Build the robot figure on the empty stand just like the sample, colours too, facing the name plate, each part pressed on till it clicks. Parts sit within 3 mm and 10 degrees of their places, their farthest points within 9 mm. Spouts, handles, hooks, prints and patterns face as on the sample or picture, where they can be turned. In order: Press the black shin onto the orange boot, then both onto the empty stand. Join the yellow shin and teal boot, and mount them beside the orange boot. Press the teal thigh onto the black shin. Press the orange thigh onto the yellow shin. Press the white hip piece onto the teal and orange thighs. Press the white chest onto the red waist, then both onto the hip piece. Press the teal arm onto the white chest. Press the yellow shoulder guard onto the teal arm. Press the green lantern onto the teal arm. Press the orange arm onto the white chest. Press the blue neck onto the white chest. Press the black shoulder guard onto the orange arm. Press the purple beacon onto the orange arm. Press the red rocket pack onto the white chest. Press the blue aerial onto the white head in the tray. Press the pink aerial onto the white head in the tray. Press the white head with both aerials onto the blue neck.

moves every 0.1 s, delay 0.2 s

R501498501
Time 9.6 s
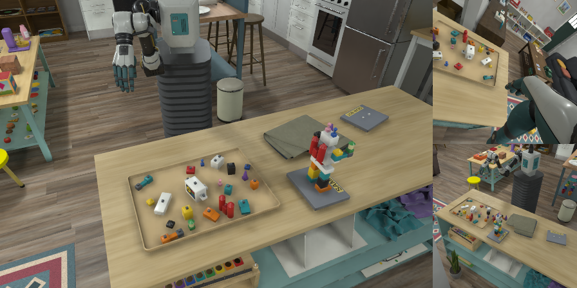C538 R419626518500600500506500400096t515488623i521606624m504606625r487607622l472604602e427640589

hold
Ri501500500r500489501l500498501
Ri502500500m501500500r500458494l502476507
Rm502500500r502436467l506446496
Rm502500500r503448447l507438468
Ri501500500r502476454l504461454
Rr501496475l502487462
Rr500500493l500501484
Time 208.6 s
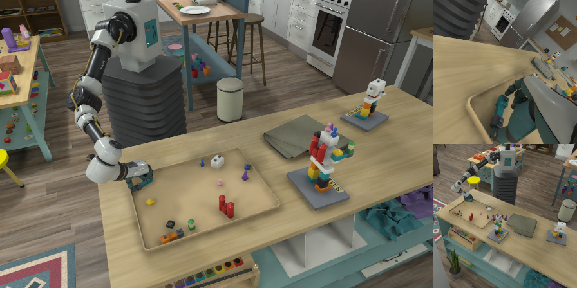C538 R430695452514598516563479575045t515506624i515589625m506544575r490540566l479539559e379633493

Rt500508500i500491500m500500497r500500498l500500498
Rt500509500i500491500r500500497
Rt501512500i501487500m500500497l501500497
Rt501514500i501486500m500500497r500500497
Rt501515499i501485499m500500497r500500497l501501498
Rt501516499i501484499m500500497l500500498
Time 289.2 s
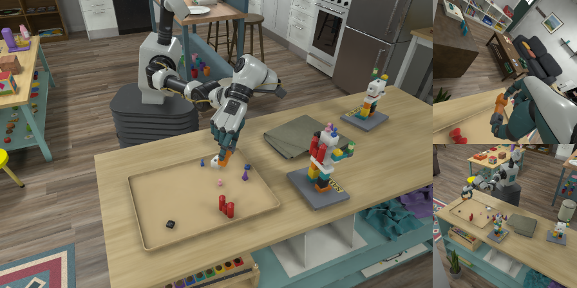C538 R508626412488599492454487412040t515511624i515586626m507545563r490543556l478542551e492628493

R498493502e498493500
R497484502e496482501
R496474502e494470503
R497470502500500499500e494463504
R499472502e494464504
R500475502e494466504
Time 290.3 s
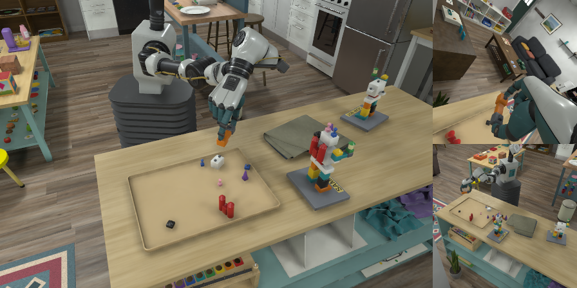C538 R507607411489599492454488412040t515511624i515586626m507545563r490543556l478542551e488602496

hold
hold
hold
hold
R498497503 B501500501
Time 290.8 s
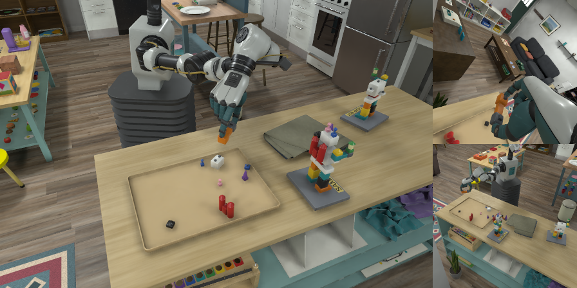C538 R508606411487599492454487412040t515511624i515586626m507545563r490543556l478542551e487601496

B506502511
B515506527
B525510544
R505498505500500501500 B532513557
B536514564
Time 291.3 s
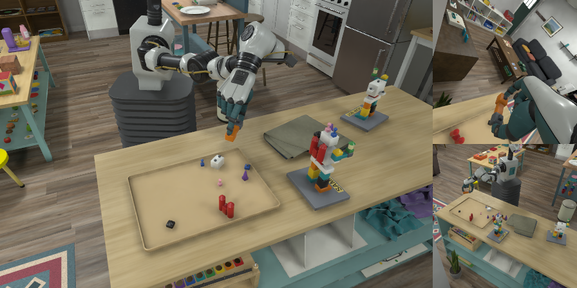C538 R521605417489599491459487410040t515511624i515586626m507545563r490543556l478542551e501601503

B536515564
B532513558
B525510546
B517507532
B507503514
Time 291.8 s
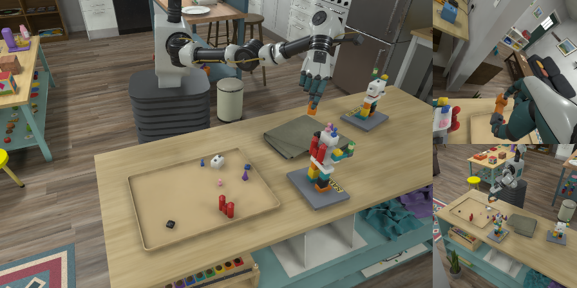C538 R581606452490599489481487403040t515511624i515586626m507545563r490543556l478542551e539601528

B506500511
B514500523
B525501540
B533501554
R508500508 B538502561
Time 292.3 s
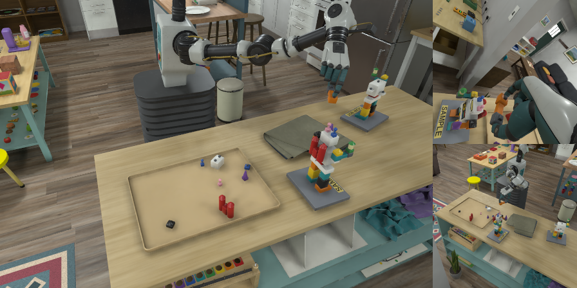C538 R597605464492599489489488401040t515511624i515586626m507545563r490543556l478542551e553601540

B539502563
B536502558
B529502549
B520501534
B510500517
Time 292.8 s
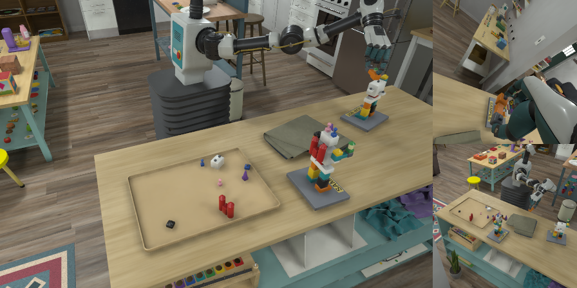C538 R648606509494599486511487401040t515511624i515586626m507545563r490543556l478542551e584601570

hold
hold
hold
hold
hold
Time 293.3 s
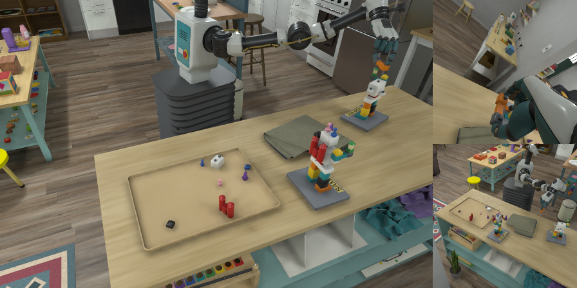C538 R654605517495599486515487402040t515511624i515586626m507545563r490543556l478542551e588601574

hold
hold
hold
hold
hold
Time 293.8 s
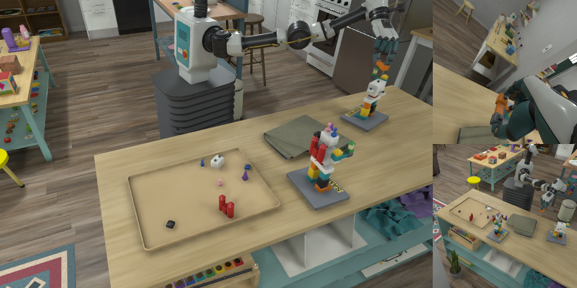C538 R655606518495599486515487402040t515511624i515586626m507545563r490543556l478542551e588601574

R503503510499497499500
R509507519498494497500
R515513529498492496500
R517516533498490496500
R517521539497487496500
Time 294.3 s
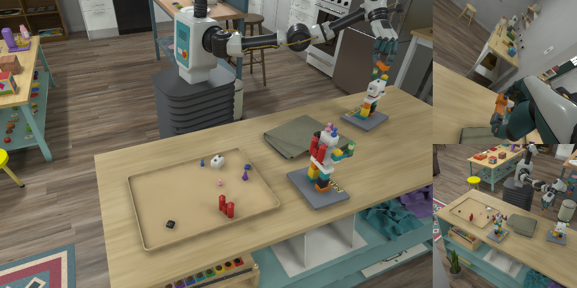C538 R659609524499599484521485404040t515511624i515586626m507545563r490543556l478542551e589608577

R516526542497486496500
R513529543498485497500
R510531543499485497500
R506533542500485498500
R503535540500485499500
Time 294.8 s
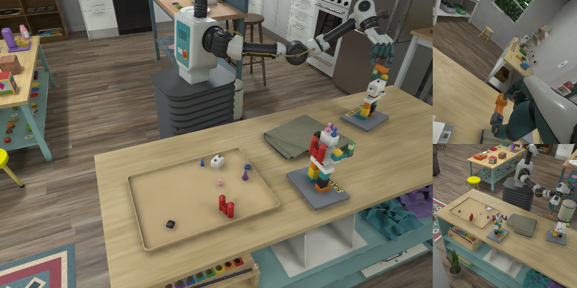C538 R667621543508598481541479411040t515511624i515586626m507545563r490543556l478542551e589629583

R500533532500488500500
R498531525501491500500
R498524513501495500500
R498518505
R498508501
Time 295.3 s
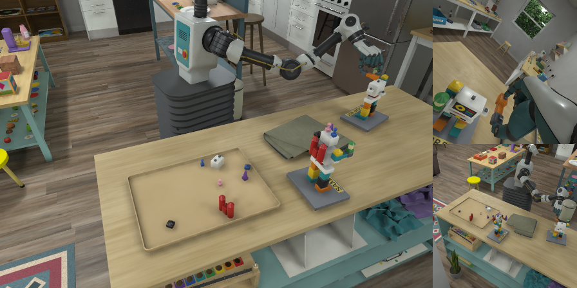C538 R669638559513598483558479421040t515511624i515586626m507545563r490543556l478542551e584646583

R498501500
R498498500
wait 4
R500497500
hold
hold
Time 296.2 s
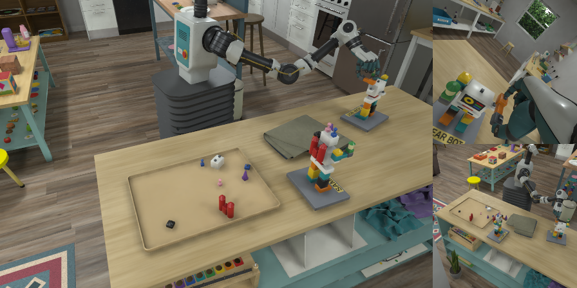C538 R669642560513598483559479422040t515511624i515586626m507545563r490543556l478542551e584648582

hold
R500501500499500500500
R501504500498500500500
R501506500
R499506500
